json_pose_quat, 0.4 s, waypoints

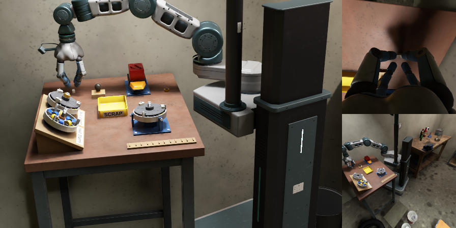R 463 537 48, 0 0 -100, 48 -88 0, 25, tips 0 -22 157, 22 0 157, 0 22 157, -22 0 157. Base. Camera -1363 1110 714, 81 -44 -40, -49 -87 -3
{"arm": {"position": [0.463, 0.537, 0.048], "rotation": [0.000, -0.968, -0.250, -0.001], "gripper": 0.025, "thumb": [0.000, -0.022, 0.157], "index": [0.022, 0.000, 0.157], "middle": [0.000, 0.022, 0.157], "ring": [-0.022, 0.000, 0.157]}, "base": [0.000, 0.000, 0.000]}

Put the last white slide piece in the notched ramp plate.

{"arm": {"position": [0.463, 0.537, 0.020], "rotation": [0.002, -0.968, -0.250, -0.003]}}
